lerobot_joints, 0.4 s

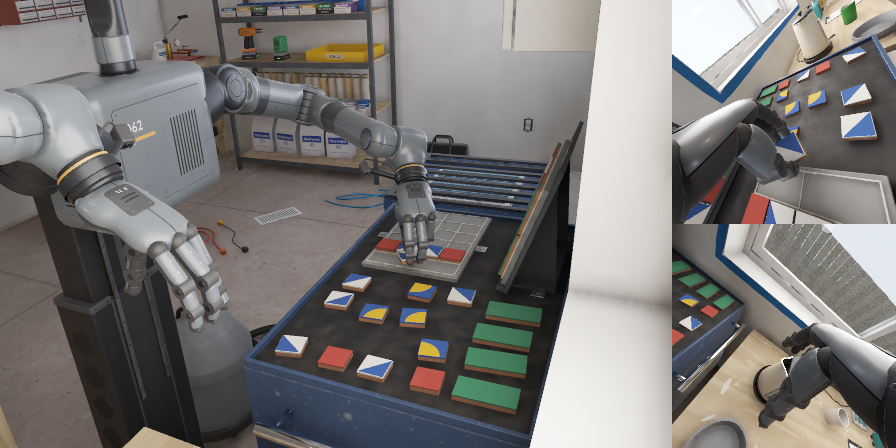R joints 55 138 -56 130 -67 42 -165, 418 -332 272, 0 0 -100, 100 0 0, 96, tips 17 -13 122, 29 106 123, 6 107 125, -18 107 121. L joints 7 72 -20 123 87 -47 -24, 491 219 60, 5 -14 -99, -54 83 -14, 40, tips 17 -18 123, 26 -75 125, 6 -75 124, -13 -42 57. Torso joints 780. Base. Camera 844 -728 597, -43 80 -42, 89 45 -7
{"right_j1.pos": 55.3, "right_j2.pos": 138.1, "right_j3.pos": -56.0, "right_j4.pos": 130.3, "right_j5.pos": -66.9, "right_j6.pos": 42.0, "right_j7.pos": -165.0, "right_grip.pos": 100, "right_thumb_x.pos": 16.9, "right_thumb_y.pos": -12.7, "right_thumb_z.pos": 121.9, "right_index_x.pos": 29.1, "right_index_y.pos": 106.0, "right_index_z.pos": 123.5, "right_middle_x.pos": 5.6, "right_middle_y.pos": 107.0, "right_middle_z.pos": 124.6, "right_ring_x.pos": -18.0, "right_ring_y.pos": 106.8, "right_ring_z.pos": 121.1, "left_j1.pos": 7.2, "left_j2.pos": 72.0, "left_j3.pos": -19.9, "left_j4.pos": 123.3, "left_j5.pos": 87.0, "left_j6.pos": -47.4, "left_j7.pos": -23.8, "left_grip.pos": 42, "left_thumb_x.pos": 16.6, "left_thumb_y.pos": -18.3, "left_thumb_z.pos": 123.4, "left_index_x.pos": 26.0, "left_index_y.pos": -74.7, "left_index_z.pos": 125.0, "left_middle_x.pos": 5.6, "left_middle_y.pos": -74.7, "left_middle_z.pos": 124.4, "left_ring_x.pos": -13.5, "left_ring_y.pos": -41.7, "left_ring_z.pos": 56.7, "t1.pos": 780.3, "forward.pos": 0.0, "left.pos": 0.0, "turn_left.pos": 0.0}

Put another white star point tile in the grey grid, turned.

{"right_j1.pos": 55.3, "right_j2.pos": 138.1, "right_j3.pos": -56.0, "right_j4.pos": 130.2, "right_j5.pos": -66.9, "right_j6.pos": 42.0, "right_j7.pos": -165.1, "right_grip.pos": 100, "right_thumb_x.pos": 16.8, "right_thumb_y.pos": -12.7, "right_thumb_z.pos": 121.9, "right_index_x.pos": 29.1, "right_index_y.pos": 105.9, "right_index_z.pos": 123.5, "right_middle_x.pos": 5.6, "right_middle_y.pos": 107.0, "right_middle_z.pos": 124.6, "right_ring_x.pos": -18.0, "right_ring_y.pos": 106.8, "right_ring_z.pos": 121.1, "left_j1.pos": 17.4, "left_j2.pos": 66.1, "left_j3.pos": -17.0, "left_j4.pos": 98.6, "left_j5.pos": 110.3, "left_j6.pos": -69.4, "left_j7.pos": -59.3, "left_grip.pos": 26, "left_thumb_x.pos": 17.0, "left_thumb_y.pos": -26.3, "left_thumb_z.pos": 122.5, "left_index_x.pos": 26.1, "left_index_y.pos": -70.4, "left_index_z.pos": 124.5, "left_middle_x.pos": 5.6, "left_middle_y.pos": -70.4, "left_middle_z.pos": 123.6, "left_ring_x.pos": -13.3, "left_ring_y.pos": -41.8, "left_ring_z.pos": 56.6, "t1.pos": 780.3, "forward.pos": 0.0, "left.pos": 0.0, "turn_left.pos": 0.0}
